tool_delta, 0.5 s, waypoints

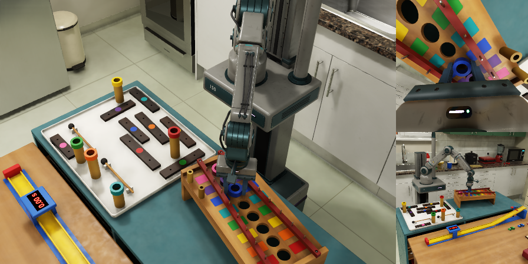R 108 1038 860, 1 100 0, -99 1 14, 41. Base. Camera 1181, 0 68 73, 100 0 0

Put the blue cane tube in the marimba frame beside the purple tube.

R499500505500500500515 B500500500
